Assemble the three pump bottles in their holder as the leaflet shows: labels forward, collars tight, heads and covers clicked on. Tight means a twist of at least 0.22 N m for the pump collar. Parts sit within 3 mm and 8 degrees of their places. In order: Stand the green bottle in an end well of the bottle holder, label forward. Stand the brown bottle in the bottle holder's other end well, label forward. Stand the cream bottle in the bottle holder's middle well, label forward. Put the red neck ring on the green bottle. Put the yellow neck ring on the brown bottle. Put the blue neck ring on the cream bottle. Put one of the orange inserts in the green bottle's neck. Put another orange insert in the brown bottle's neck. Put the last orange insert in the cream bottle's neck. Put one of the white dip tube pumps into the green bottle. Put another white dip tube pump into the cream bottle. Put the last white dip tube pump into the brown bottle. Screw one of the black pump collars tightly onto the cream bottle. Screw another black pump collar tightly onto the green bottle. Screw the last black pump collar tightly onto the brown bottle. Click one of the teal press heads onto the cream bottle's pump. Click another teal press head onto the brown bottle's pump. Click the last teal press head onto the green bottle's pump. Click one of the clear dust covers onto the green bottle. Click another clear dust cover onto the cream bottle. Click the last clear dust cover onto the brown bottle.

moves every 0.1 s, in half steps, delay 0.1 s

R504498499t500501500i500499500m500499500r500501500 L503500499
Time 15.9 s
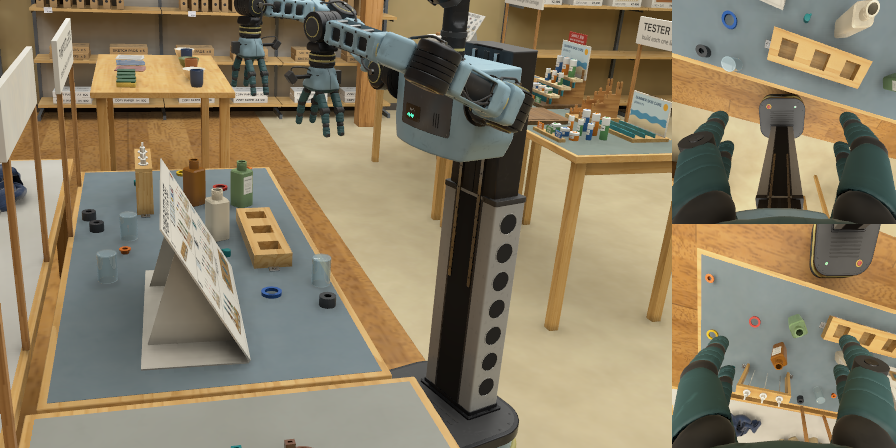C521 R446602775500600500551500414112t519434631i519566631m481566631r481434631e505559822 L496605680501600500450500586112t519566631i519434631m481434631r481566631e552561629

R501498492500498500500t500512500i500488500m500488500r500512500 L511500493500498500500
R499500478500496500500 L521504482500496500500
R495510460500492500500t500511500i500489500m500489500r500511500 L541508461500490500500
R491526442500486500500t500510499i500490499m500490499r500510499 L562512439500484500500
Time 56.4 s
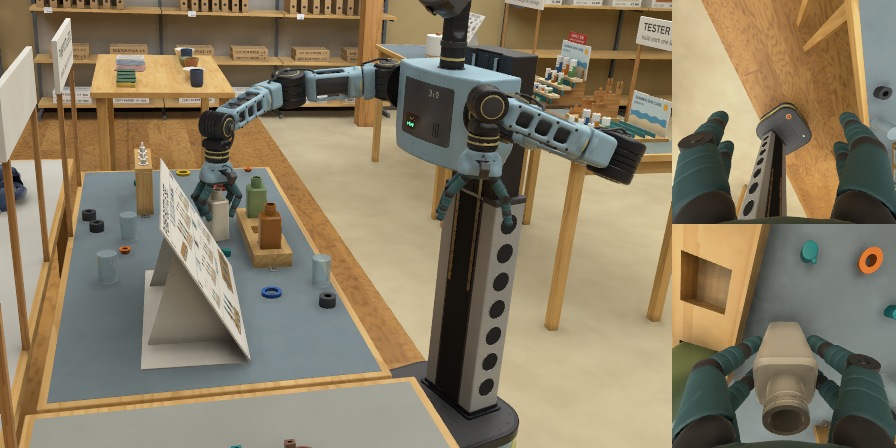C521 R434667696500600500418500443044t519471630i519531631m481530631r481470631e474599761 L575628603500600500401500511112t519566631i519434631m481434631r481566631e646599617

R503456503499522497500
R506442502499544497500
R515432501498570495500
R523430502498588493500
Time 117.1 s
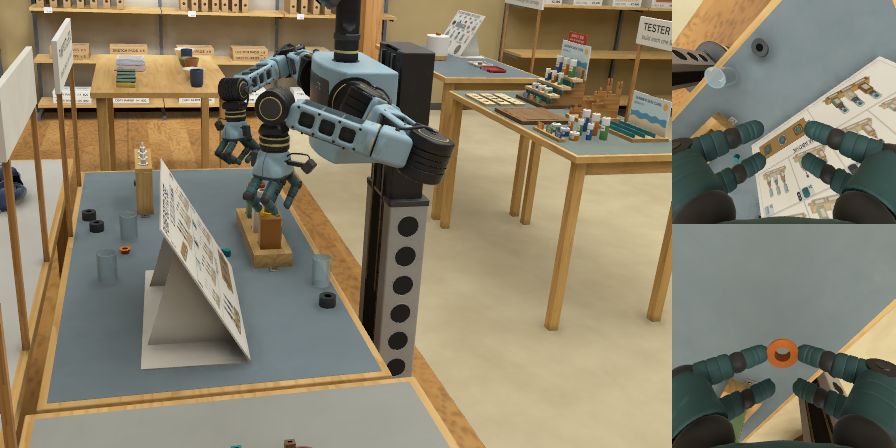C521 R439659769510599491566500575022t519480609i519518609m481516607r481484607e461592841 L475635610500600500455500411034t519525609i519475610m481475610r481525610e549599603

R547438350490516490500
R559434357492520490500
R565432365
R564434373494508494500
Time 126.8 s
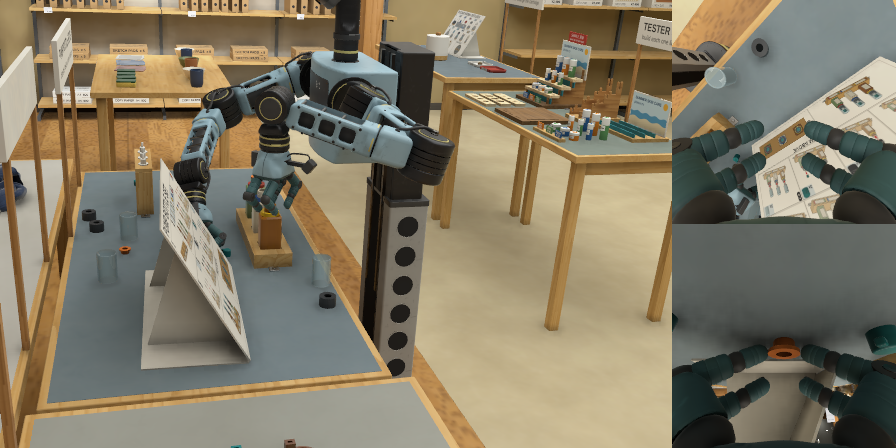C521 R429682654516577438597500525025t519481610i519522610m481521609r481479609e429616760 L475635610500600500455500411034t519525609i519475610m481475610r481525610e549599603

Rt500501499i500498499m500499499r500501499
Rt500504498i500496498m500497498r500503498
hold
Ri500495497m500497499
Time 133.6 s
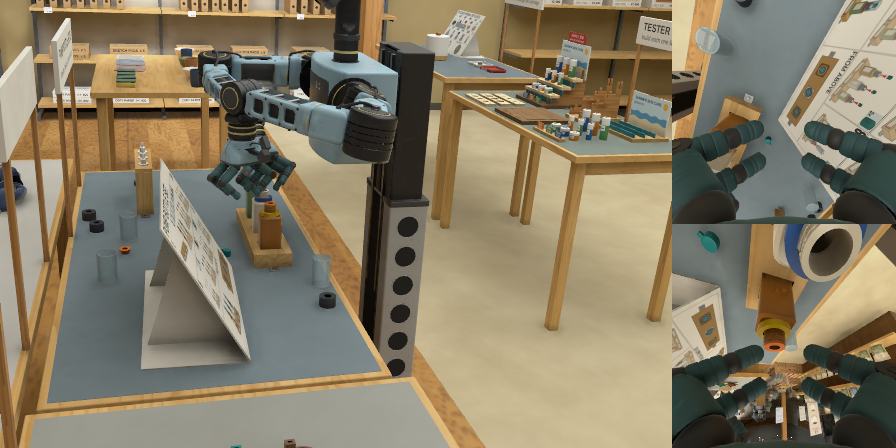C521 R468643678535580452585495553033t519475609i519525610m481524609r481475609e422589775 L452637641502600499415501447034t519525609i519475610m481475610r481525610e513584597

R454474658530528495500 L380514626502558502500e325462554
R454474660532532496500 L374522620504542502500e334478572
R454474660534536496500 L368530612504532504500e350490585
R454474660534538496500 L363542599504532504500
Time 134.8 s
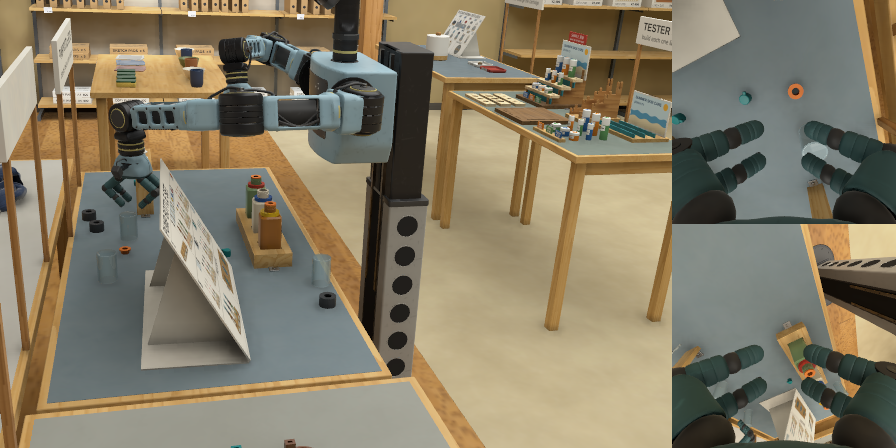C521 R441630761512598482596484476033t519475609i519525610m481524609r481475609e462588841 L387660671502600501403502523034t519525609i519475610m481475610r481525610e455593641

R456474658528540507500 L474550493498508504500
R454472656526538507500 L490542494498504504500
R457474650522536507500e569532513 L498532494
R461478632518530507500e552532509
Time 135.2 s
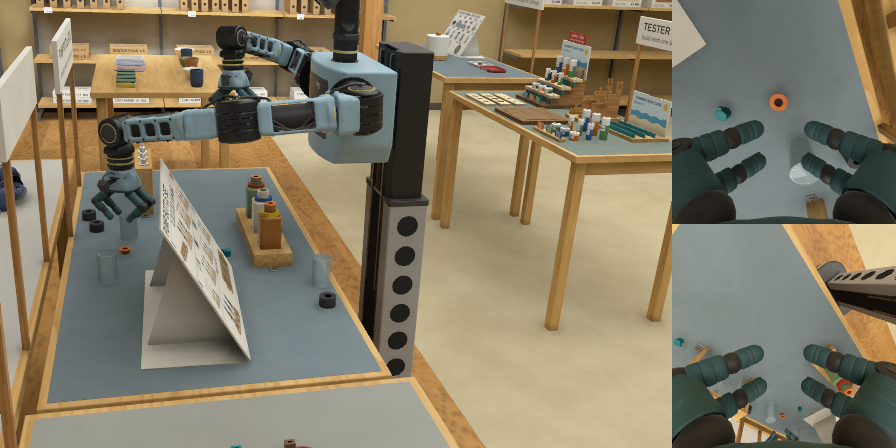C521 R433625788504600492588493453033t519475609i519525610m481524609r481475609e479594847 L383668671501600500404501527034t519525609i519475610m481475610r481525610e454598646

R471482609516522507500e534522504 L502508498
R478486583512516505500
R483488561510512504500
R490492536
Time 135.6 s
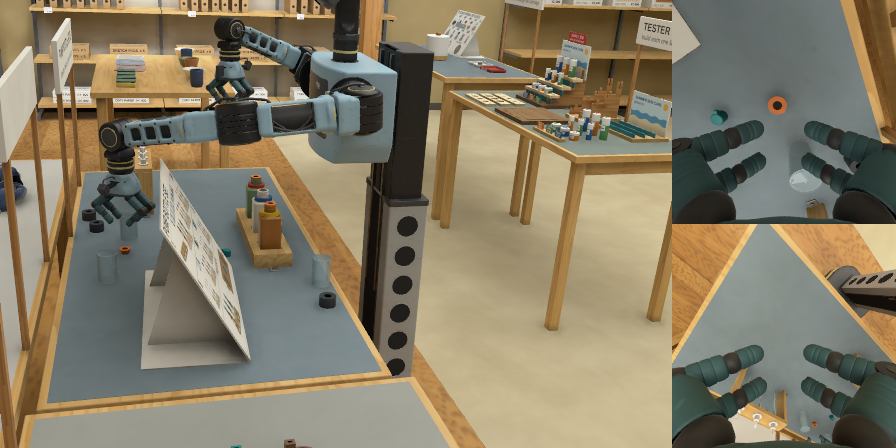C521 R428623804501600498582498443033t519475609i519525610m481524609r481475609e484597847 L383669671500600500404500527034t519525609i519475610m481475610r481525610e454598646

R497496516
hold
hold
hold
hold
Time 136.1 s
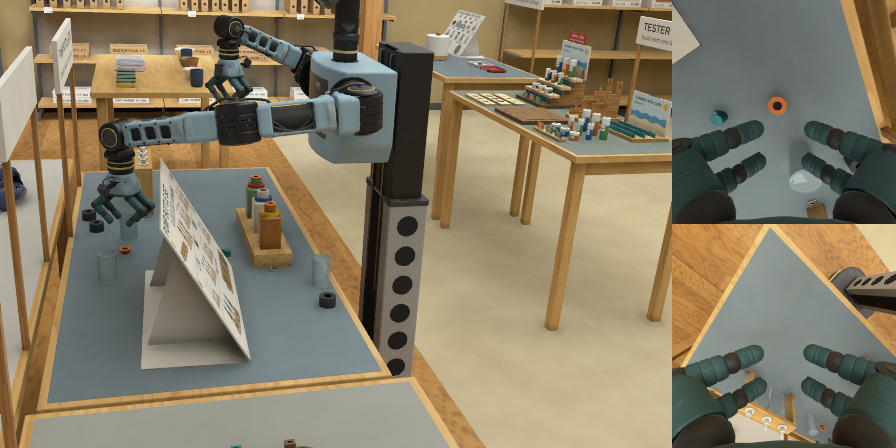C521 R427622807500600500581500442033t519475609i519525610m481524609r481475609e485597847 L383669670500600500404500527034t519525609i519475610m481475610r481525610e454598646

hold
L504498496
R504498496
L504498496
hold
R502498496
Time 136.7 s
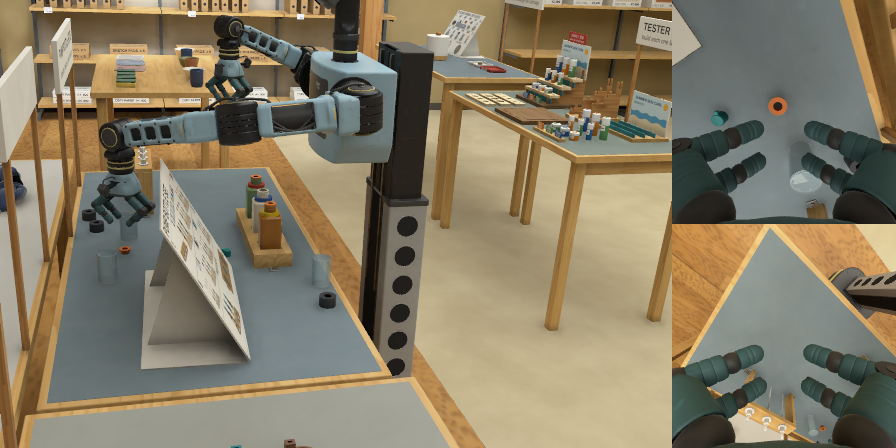C521 R427622806500600500581500442033t519475609i519525610m481524609r481475609e485597847 L383669670500600500404500527034t519525609i519475610m481475610r481525610e454598645

hold
hold
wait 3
L506512498
L508526498
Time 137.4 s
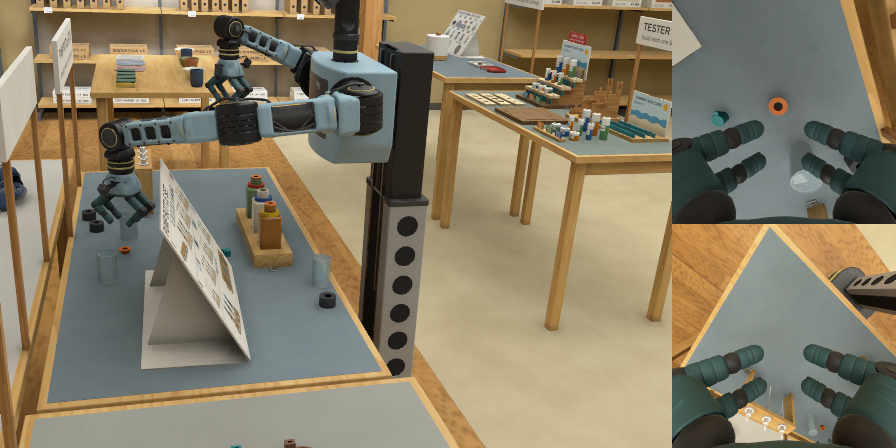C521 R427622806500600500581500442033t519475609i519525610m481524609r481475609e484597847 L383669670500600500404500527034t519525609i519475610m481475610r481525610e454598645

L512548499
L514564499
L514570501
L512562501
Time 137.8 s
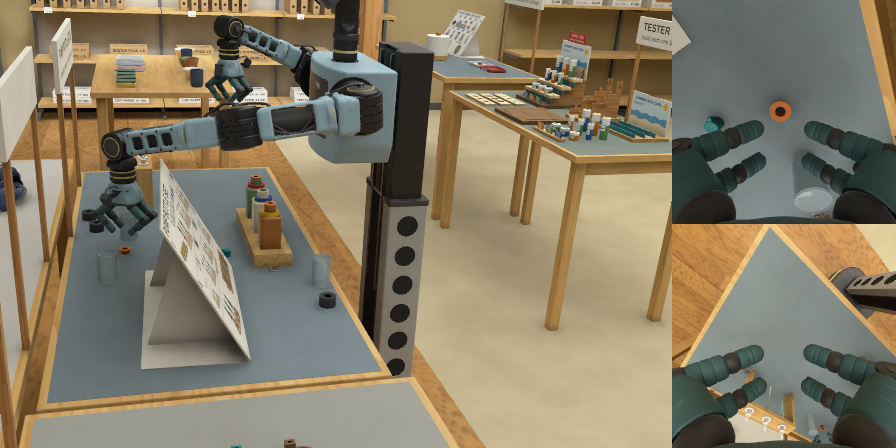C521 R427622806500600500581500442033t519475609i519525610m481524609r481475609e484597847 L385678670501600500404501527034t519525609i519475610m481475610r481525610e455603646

L508546498
L504532500
L502516498
hold
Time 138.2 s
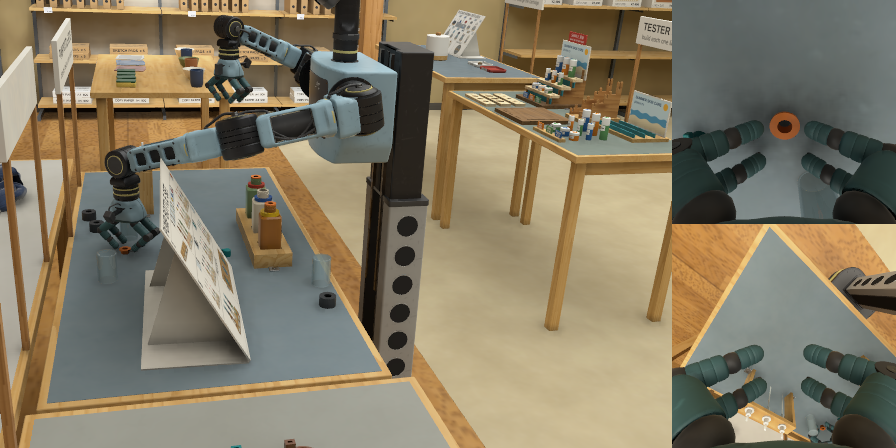C521 R427622806500600500581500442033t519475609i519525610m481524609r481475609e484597847 L385686670501600500404501527034t519525609i519475610m481475610r481525610e455607648

hold
Lt500495500i500505500m500505500r500495500
Lm500509500r500491500
Lm500504499r500496499
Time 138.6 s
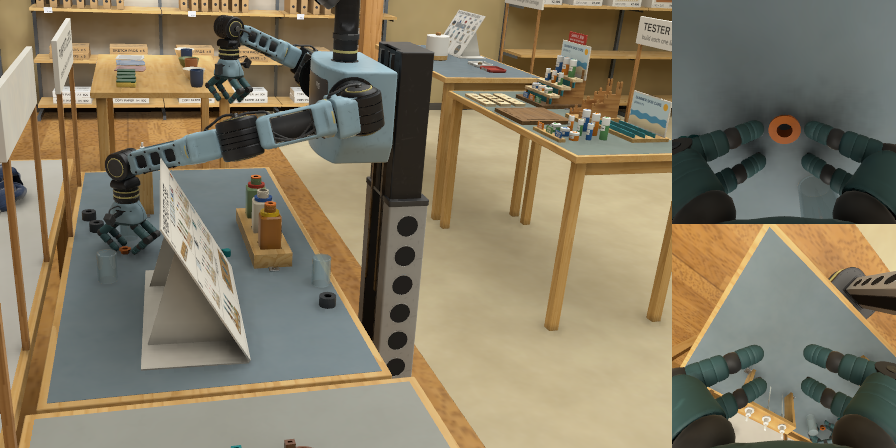C521 R427622806500600500581500442033t519475609i519525610m481524609r481475609e484597847 L385686670500600500404500527030t519523609i519477610m481477610r481523610e455607648

Lt500495499i500505499m500506499r500494499
Lt500499499i500501499m500501499r500499499
Lt500498499i500504498m500504498r500496498
hold
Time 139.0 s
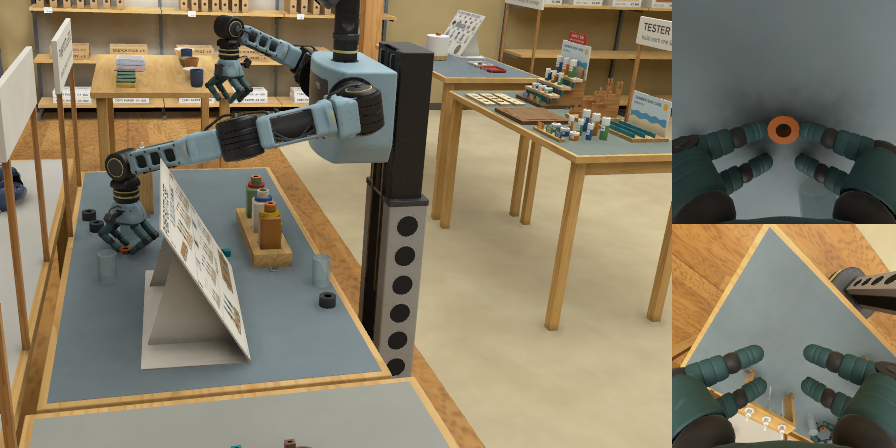C521 R427622806500600500581500442033t519475609i519525610m481524609r481475609e484597847 L385686670500600500404500527024t519520609i519479610m481482609r481518609e455607648

Lt500498499
Li500504498m500502499r500498499
Lt500497499
hold
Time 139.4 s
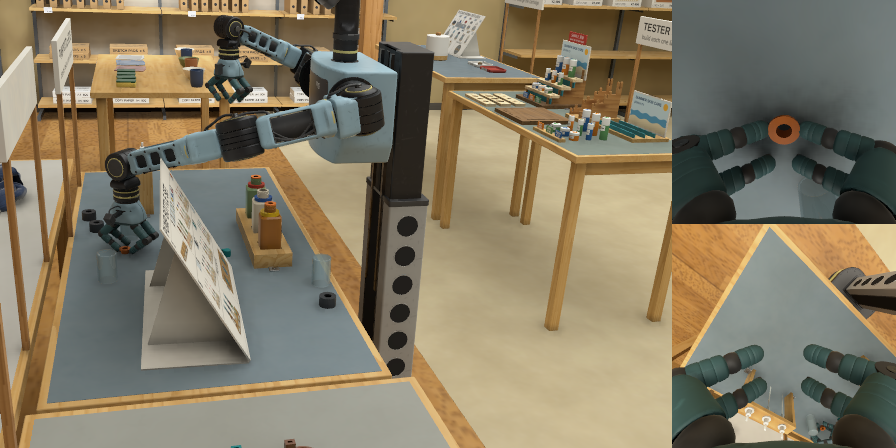C521 R427622806500600500581500442033t519475609i519525610m481524609r481475609e484597847 L385686670500600500404500527023t519520609i519480609m481485607r481515607e455607648

hold
L504486498
L504470498
L506442498502502500500
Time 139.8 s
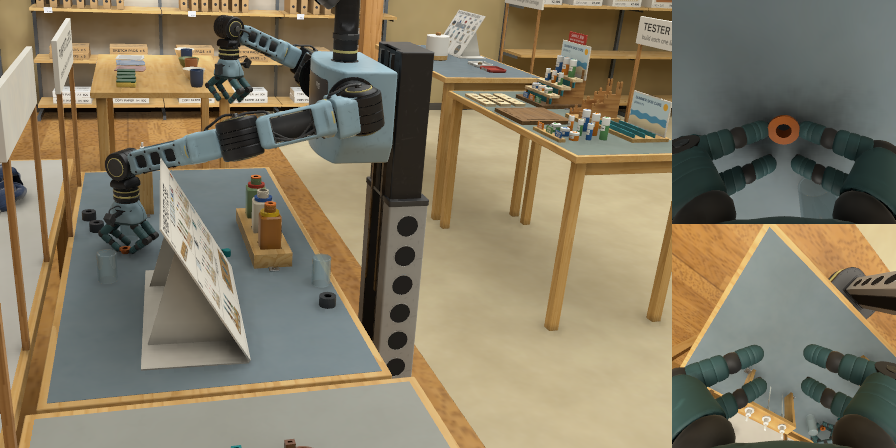C521 R427622806500600500581500442033t519475609i519525610m481524609r481475609e484597847 L385685670500600500404500527023t519519609i519480609m481485607r481515607e455606647

L510414498504504498500
L520382499506506498500
L536360498506508496500
L560350499508510494500
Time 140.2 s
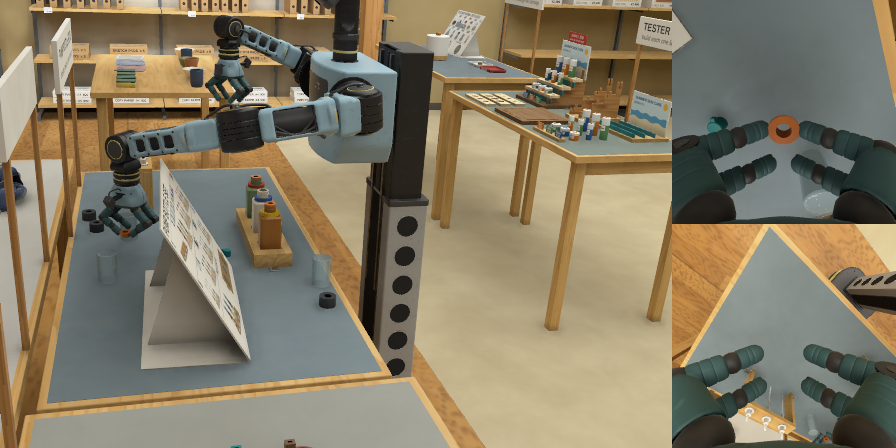C521 R427622806500600500581500442033t519475609i519525610m481524609r481475609e484597847 L387670670500600502404500529023t519519609i519480609m481485607r481515607e457596638

L584352500510510492500e542424422
L610366503510512492500e556430417
L632384506510512492500
L648408513512514491500
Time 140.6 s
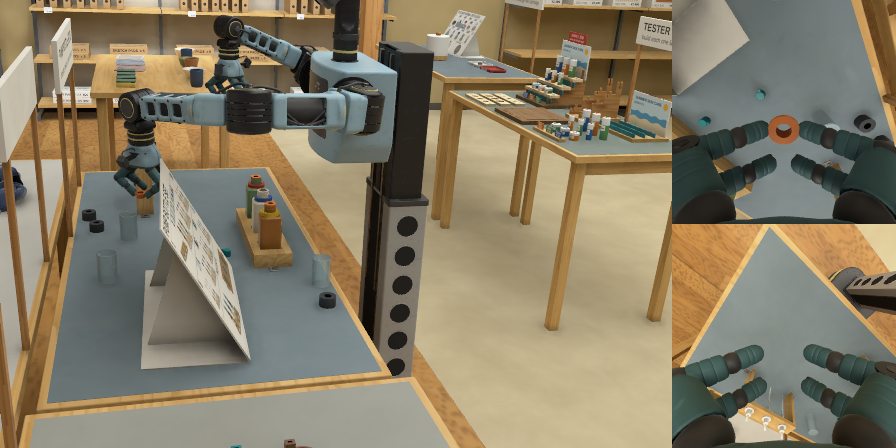C521 R427622806500600500581500442033t519475609i519525610m481524609r481475609e484597847 L402645671502600507407500535023t519519609i519480609m481485607r481515607e466583623

L657426524512514491500
L660444538512514491500
L662460550512514491500
L659474564510512490500e542486470
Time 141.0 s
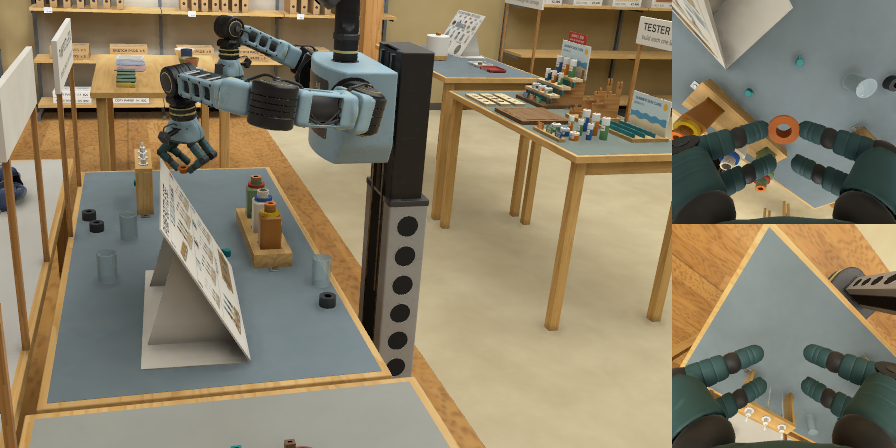C521 R427622806500600500581500442033t519475609i519525610m481524609r481475609e484597847 L428633676506599513410499543023t519519609i519480609m481485607r481515607e478580611

L651484571510512492500
L637496575510510492500
L621504572508508492500
L597516563508506494500
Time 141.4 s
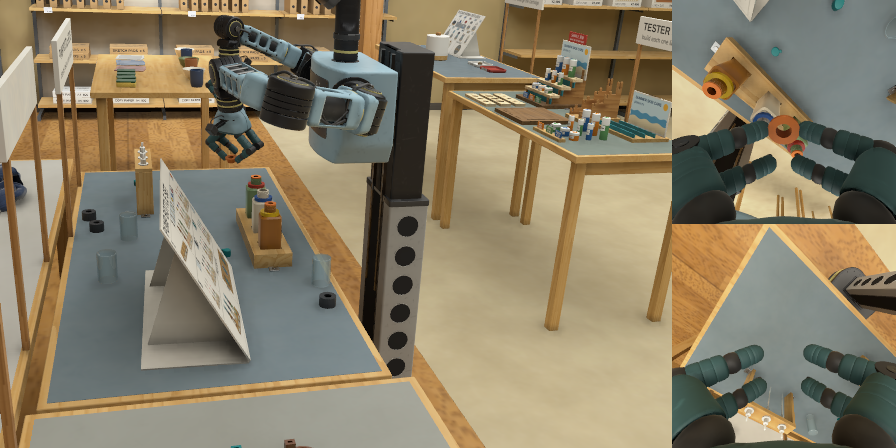C521 R427622806500600500581500442033t519475609i519525610m481524609r481475609e484597847 L453631688509598518412499548023t519519609i519480609m481485607r481515607e481578610

L576528552506506494500
L550542533
L527548517
L512544505
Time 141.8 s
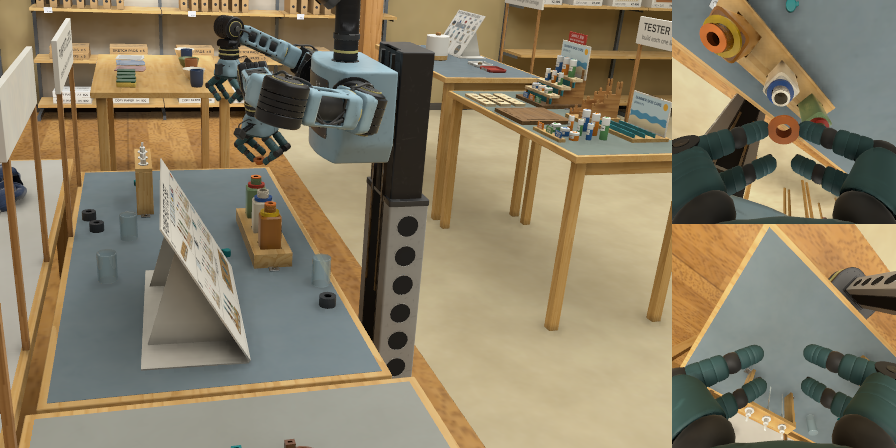C521 R427622806500600500581500442033t519475609i519525610m481524609r481475609e484597847 L465636696512597520414500551023t519519609i519480609m481485607r481515607e478580612

L506532500
hold
hold
L502502500
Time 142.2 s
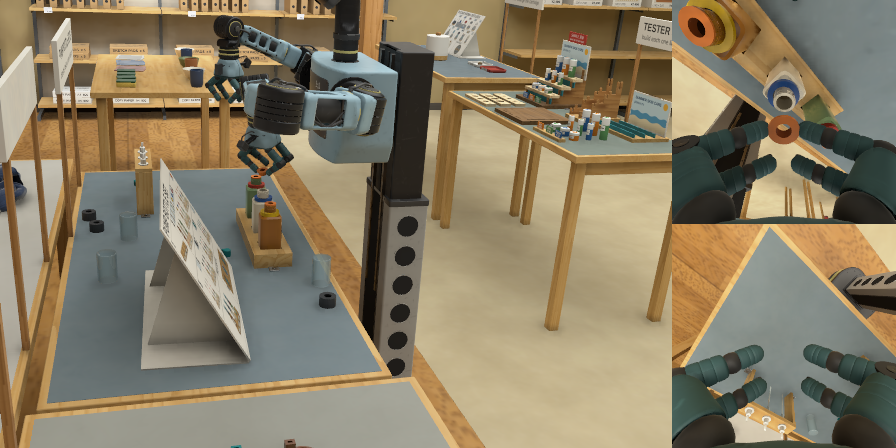C521 R427622806500600500581500442033t519475609i519525610m481524609r481475609e484597847 L466641697513597521414500551023t519519609i519480609m481485607r481515607e477582611

hold
hold
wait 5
L504510500500500502500
L504522500
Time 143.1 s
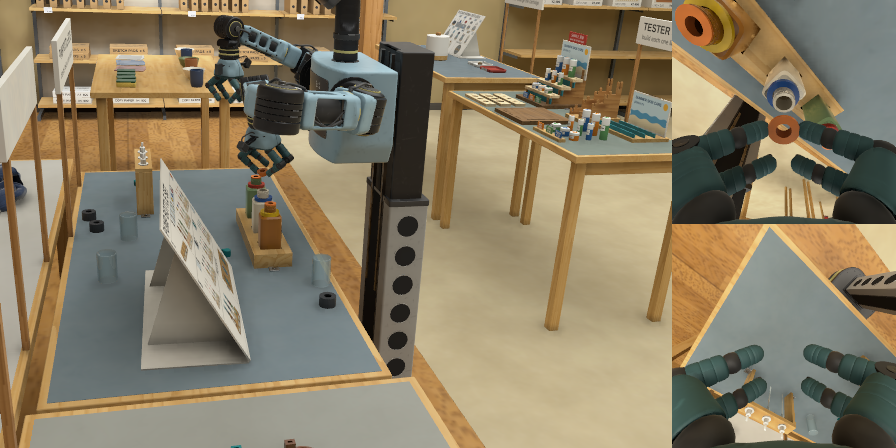C521 R427622806500600500581500442033t519475609i519525610m481524609r481475609e484597847 L465642697513597521414500551023t519519609i519480609m481485607r481515607e477582612

L504536500500500502500e494508506
L504544500500500502500
L504538500
L504528500
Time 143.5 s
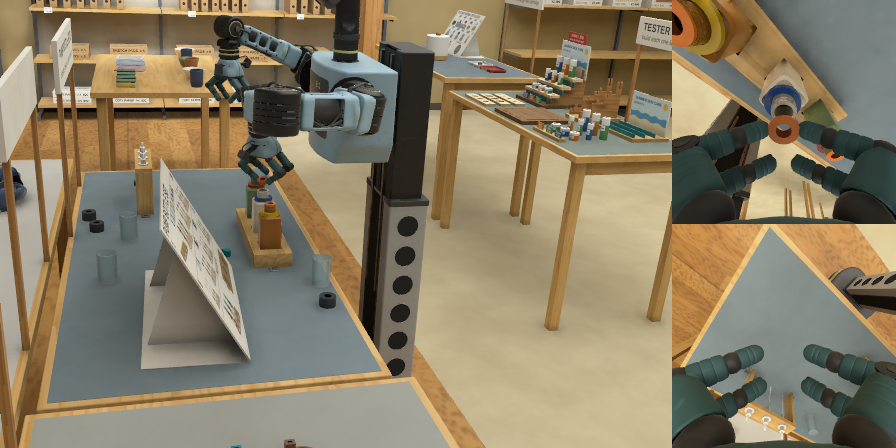C521 R427622806500600500581500442033t519475609i519525610m481524609r481475609e484597847 L466649697512597520414500551023t519519609i519480609m481485607r481515607e476584612

L502516500500500502500
L500510498
L500504496
L500502494498500502500
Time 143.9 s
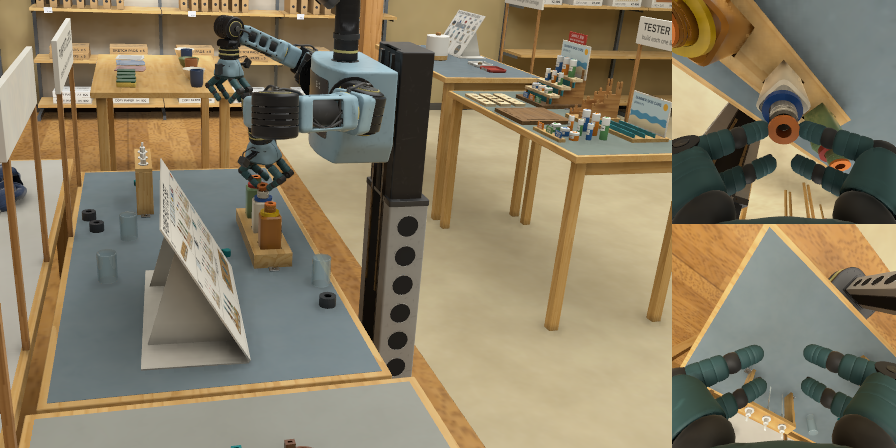C521 R427622806500600500581500442033t519475609i519525610m481524609r481475609e484597847 L466651697511597520414499551023t519519609i519480609m481485607r481515607e476585612

L500504494492500506500
L500506498481500513500
L502510500471500519500
L504512502465498520500
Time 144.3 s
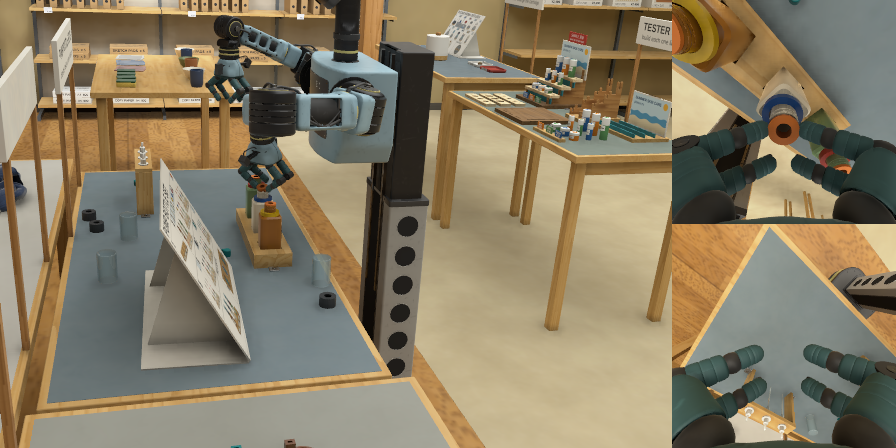C521 R427622806500600500581500442033t519475609i519525610m481524609r481475609e484597847 L465652697505599511414499551023t519519609i519480609m481485607r481515607e472583616

L504510502473498517500
hold
hold
hold
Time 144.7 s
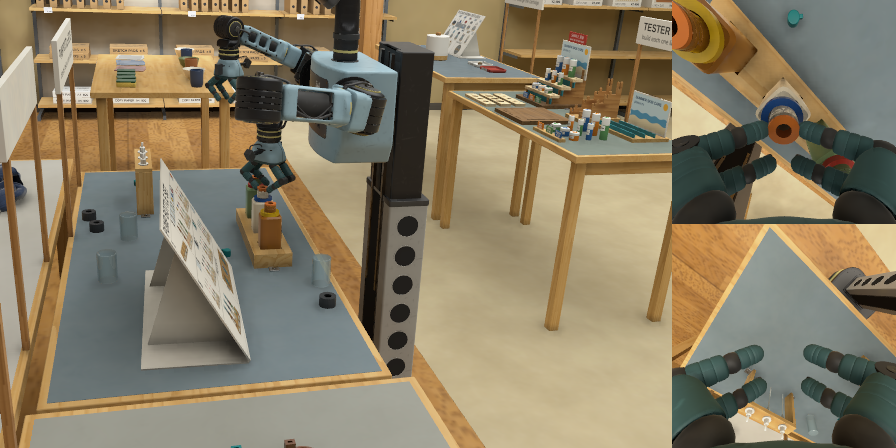C521 R427622806500600500581500442033t519475609i519525610m481524609r481475609e484597847 L465653697498600499414499551023t519519609i519480609m481485607r481515607e467580623

hold
hold
R492500494500496500500t500504500i500497500m500496500r500503500 L502500500t500498499i500503499
R477498481500492500500t500502499i500498499m500497499r500502499 L502502500t500499499i500501499
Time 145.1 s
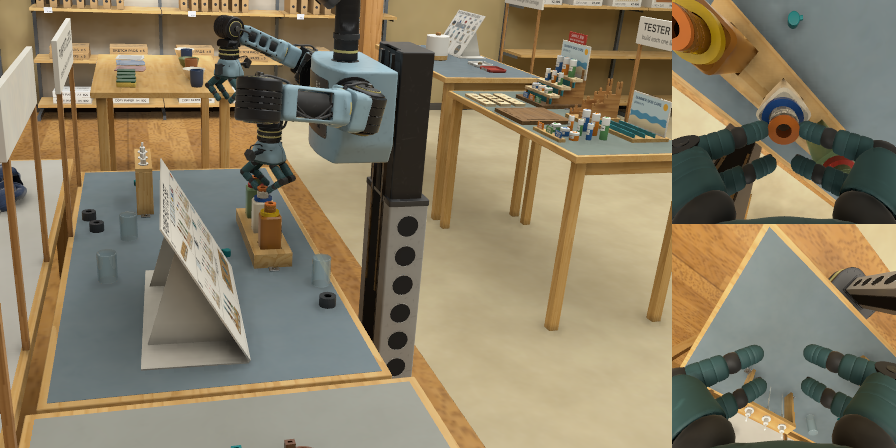C521 R427622806500600500582500442033t519476609i519524610m481524609r481476609e484597847 L465653697498600499414499551023t519519609i519480609m481485607r481515607e466580623

R450498460500482500500t500503499i500496498m500496498r500504498 Lt500501500i500499500m500499500r500501500
R427498442500472500500i500498499m500499499r500502499 L502504498t500503500i500497500m500497500r500503500
R402500423500458500500t500502499i500496498m500497499r500504499 Lt500505500i500496500m500495500r500505500
R386500412500446502500t500501500i500499500m500499500r500501500 L502498498t500506500i500495500m500492501r500508501
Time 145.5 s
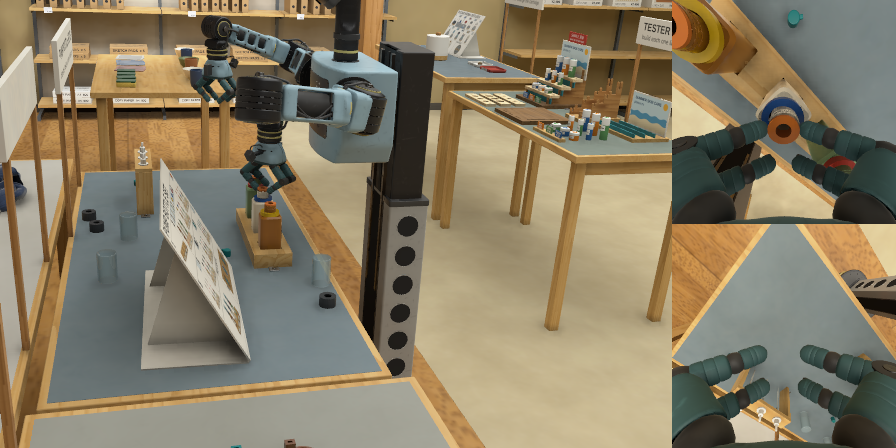C521 R415622798501600500589499455026t519479608i519521608m481521608r481479608e470590845 L465654697498600499414499551028t519522609i519477609m481483607r481517607e466581623

R377498404500438502500t500502499i500497499m500497499r500502499 L502484498t500503500i500498500
R375498402498434504500t500500501i500500501m500500501r500500501 L502464496500498500500m500495502r500506502
R377498402498434504500t500501500i500498500m500498500r500503500 L501432484500486500500
R378500406498436504500t500500501i500501501m500501501r500499501e399466403 L498404464502472498500m500498501
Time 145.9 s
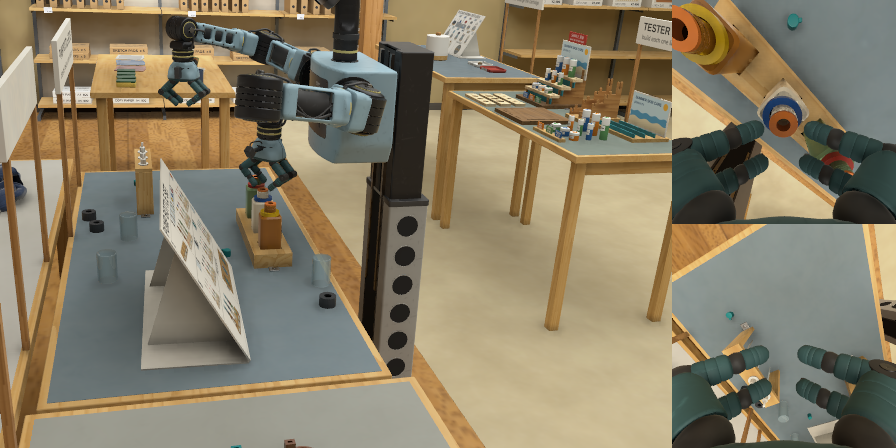C521 R393622782502600500600498492024t519480608i519519608m481519608r481480608e448583832 L465649696498600499413499549033t519525609i519475609m481477609r481524609e468578622

R388508412500446504500t500500501m500501501r500499501e413476402 L492392428502454498500
R402518423500456506500 L487396393502440498500
R425536438500468506500 L487412363500428500500
R448552457500480506500 L490432345500422498500
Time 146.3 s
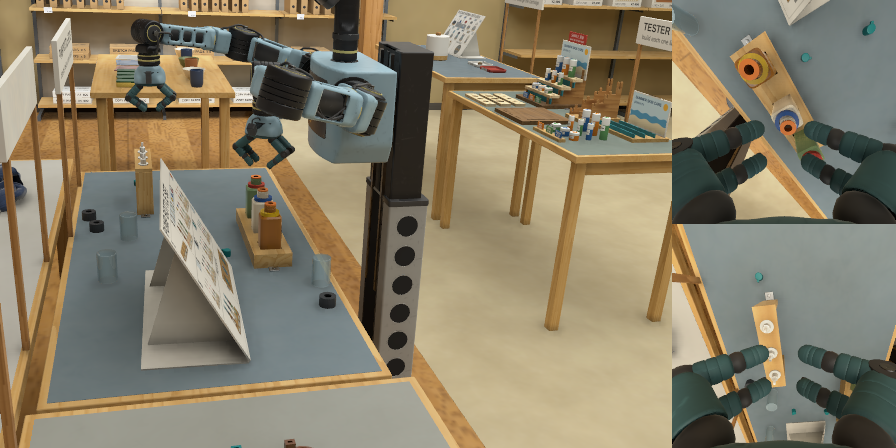C521 R375626768502600500598498520024t519480609i519520609m481520609r481480609e434580815 L463631680498600501402498518033t519525609i519475609m481476609r481525609e486574607

R471558477500490504500 L498450336500416498500
R488554491 L508464332500414498500
R498542498 L520476331498414498500
R502528500 L530484337498416498500
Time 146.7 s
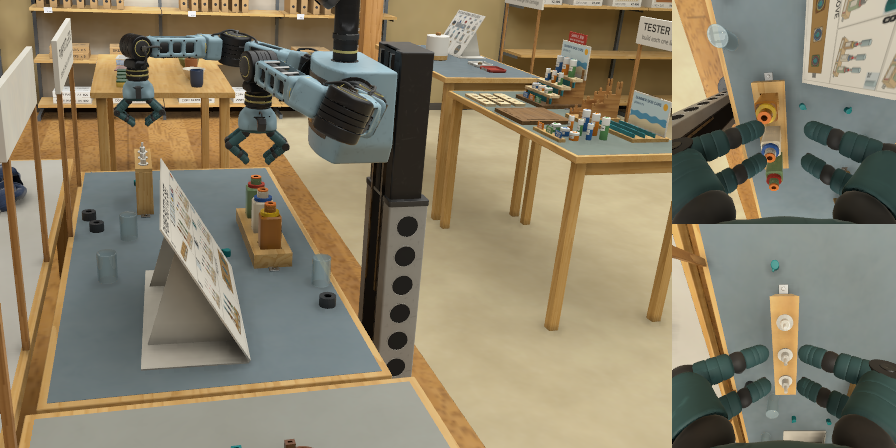C521 R371635765501600500597499524024t519479609i519520609m481520609r481480609e431584812 L463624652499600502405499469033t519525609i519475609m481476609r481525609e515583597

L537490354496428498500
R502506502 L540496374496440498500
L541498394496450496500
L541500404496456496500e565536517
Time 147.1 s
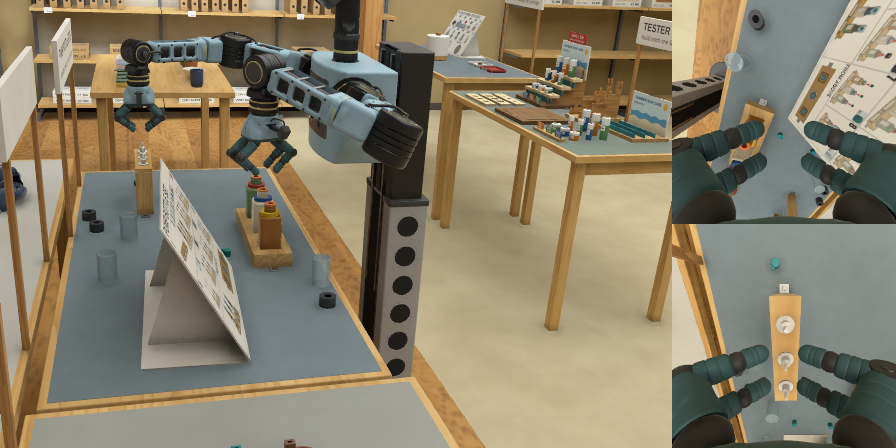C521 R371637765501600500597499524024t519479609i519520609m481520609r481480609e431584812 L469622629499600502424500435033t519525609i519475609m481476609r481525609e535591598

L543500406498460498500e559536519
L543500408498464498500e555536519
L538500424498472498500e543524516
L529500445498480498500e529510511
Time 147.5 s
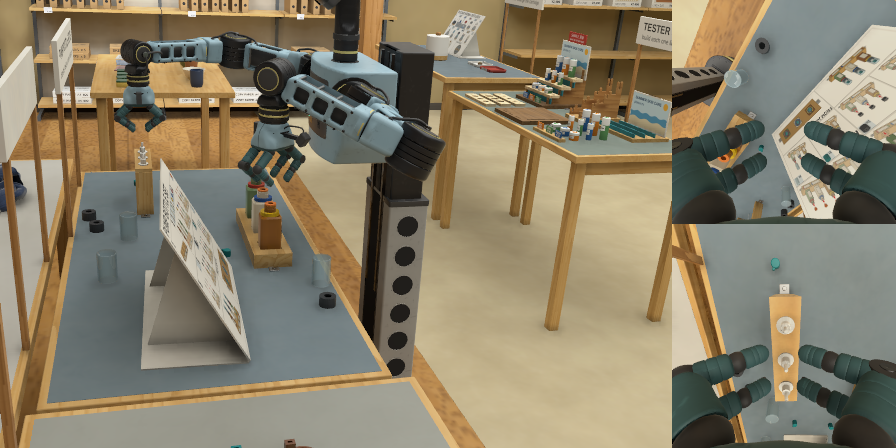C521 R371637765500600500597500524024t519479609i519520609m481520609r481480609e431584812 L475622613499600502439501421033t519525609i519475609m481476609r481525609e545597601

L515500471e516496507
L507500488e506494502
hold
hold
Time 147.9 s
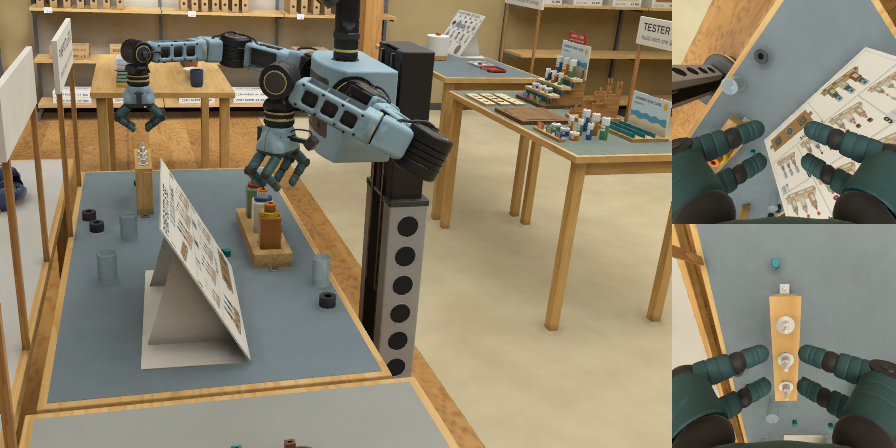C521 R371637765500600500597500524024t519479609i519520609m481520609r481480609e431584812 L477622610500600501443501418033t519525609i519475609m481476609r481525609e547597602

L504500500498500500500
hold
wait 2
L500498502
R500500504 L500498504
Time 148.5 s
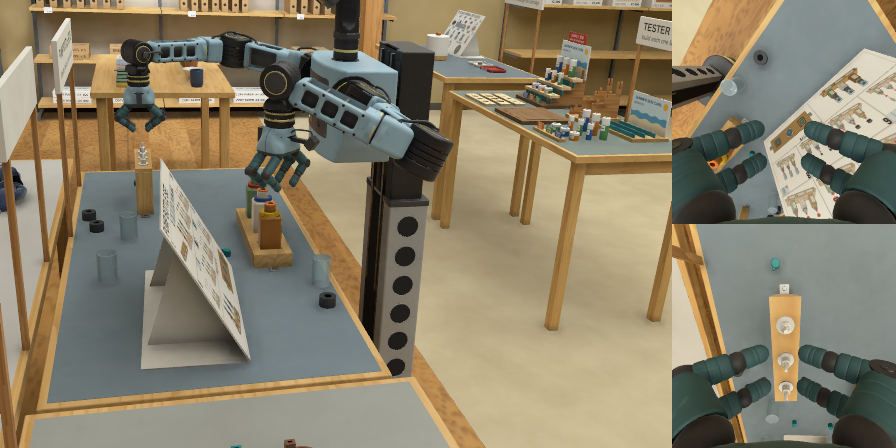C521 R371637765500600500597500524024t519479609i519520609m481520609r481480609e431584812 L477623609500600500443500418033t519525609i519475609m481476609r481525609e548597602

hold
hold
hold
hold
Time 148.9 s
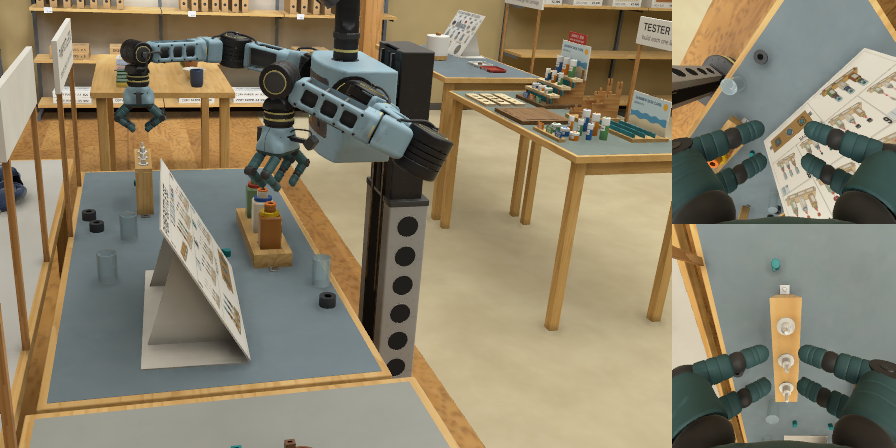C521 R371637765500600500597500524024t519479609i519520609m481520609r481480609e431584812 L477623610500600500443500418033t519525609i519475609m481476609r481525609e547597602

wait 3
R504510502
R506522502
R508544502
R508558502500498502500
R506562502
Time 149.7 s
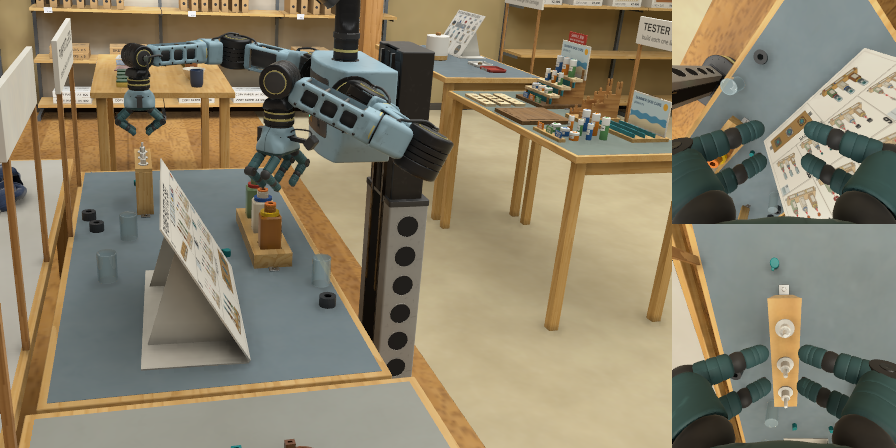C521 R372642765500600500597500524024t519479609i519520609m481520609r481480609e432586813 L477623610500600500443500418033t519525609i519475609m481476609r481525609e547597602

R504558502
R502544502498500500500
R502528502
R502514502
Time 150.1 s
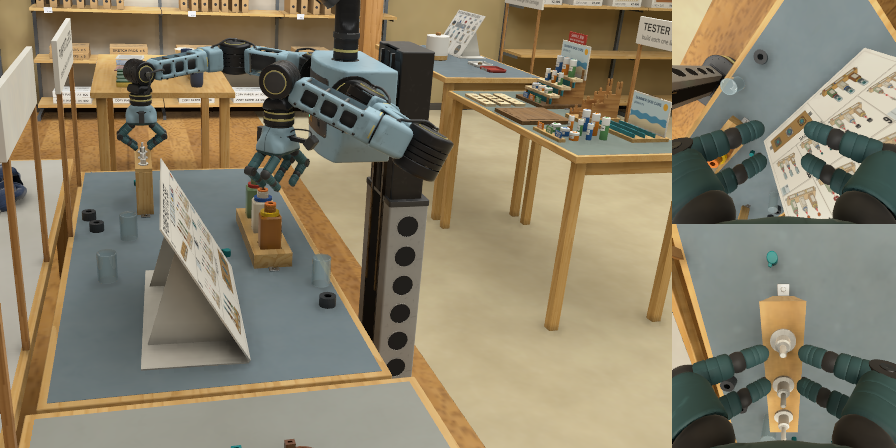C521 R372651765500600500597500525024t519479609i519520609m481520609r481480609e432590813 L477622610500600500443500418033t519525609i519475609m481476609r481525609e547597602

hold
hold
Rt500505500i500495500m500495500r500505500
hold
